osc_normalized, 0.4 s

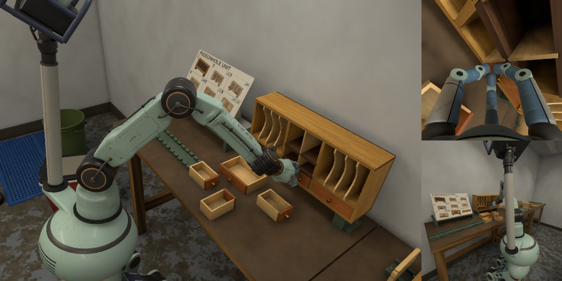R 529 -437 115, 77 -15 -62, 14 -91 39, 8, tips 0 -12 147, 10 6 146, -10 5 147. Base. Camera -446 -825 943, 63 53 -57, 67 -74 6

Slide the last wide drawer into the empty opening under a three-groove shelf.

[-0.212, 0.213, 0.063, -0.144, 0.112, 0.305, 0.63, 0.000, -0.057, -0.001, 0.054, 0.030, 0.000, -0.049, 0.030, -0.002, 0.000, 0.000, 0.000]
